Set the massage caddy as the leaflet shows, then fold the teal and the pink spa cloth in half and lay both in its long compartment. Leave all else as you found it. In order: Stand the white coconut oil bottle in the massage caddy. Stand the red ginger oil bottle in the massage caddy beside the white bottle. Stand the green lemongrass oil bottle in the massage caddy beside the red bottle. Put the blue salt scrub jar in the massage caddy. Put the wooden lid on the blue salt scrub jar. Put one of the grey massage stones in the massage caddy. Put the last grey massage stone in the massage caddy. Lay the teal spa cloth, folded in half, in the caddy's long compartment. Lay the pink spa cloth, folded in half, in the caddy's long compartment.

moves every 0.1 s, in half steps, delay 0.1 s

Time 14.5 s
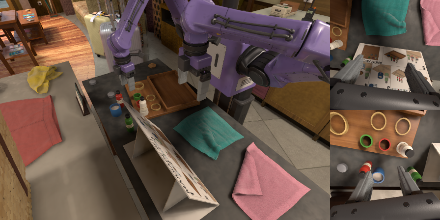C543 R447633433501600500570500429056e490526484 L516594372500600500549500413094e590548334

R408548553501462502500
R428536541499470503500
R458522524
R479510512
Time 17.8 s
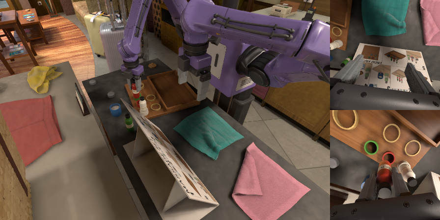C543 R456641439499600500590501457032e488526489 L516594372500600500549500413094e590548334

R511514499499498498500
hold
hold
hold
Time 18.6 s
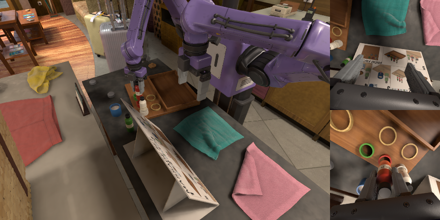C543 R459644438500600500591500458032e488526487 L516594373500600500549500413094e590548334

R500562500
R500554500
R500542500
R500526500
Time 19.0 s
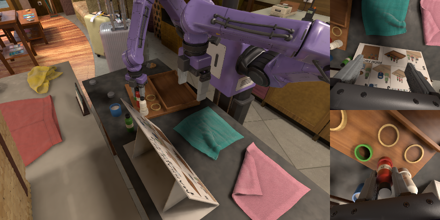C543 R459653438500600500591500458032e484530482 L516594372500600500549500413094e590548334

hold
hold
hold
hold
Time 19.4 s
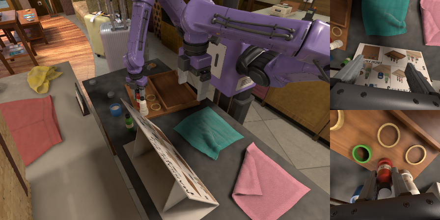C543 R459655438500600500591500458032e483532480 L516594373500600500549500413094e590548334

R500500500
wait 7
R500500500500500500517
hold
R501502502
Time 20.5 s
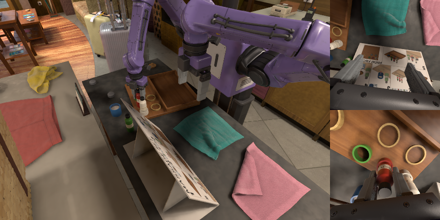C543 R459655438500600500591500458049e483531480 L516594372500600500549500413094e590548334

hold
R501502502
hold
hold
R500480500
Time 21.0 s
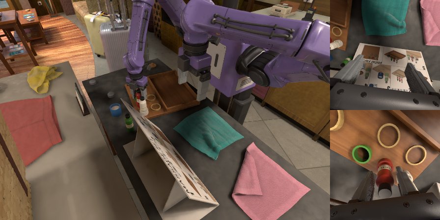C543 R459656439500600500591500458049e483532480 L516594372500600500549500413094e590548334

R500456500
R500418500
R501390497
R498376486
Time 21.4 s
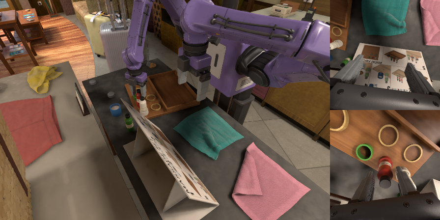C543 R459650438500600500591500458049e485529483 L516594372500600500549500413094e590548334

R496384473500498500500
R493414461496492500500
R489446450492484502504
R485480432487472502500
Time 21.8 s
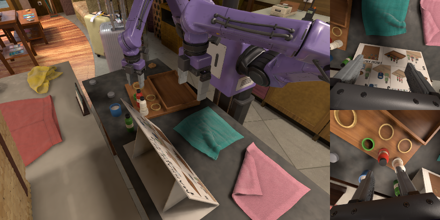C543 R459631435500600499592500460049e492523491 L516594373500600500549500413094e590548334

R480504412483464501503
R477526391479458503500
R476540379478456504503
R475550372476454505500
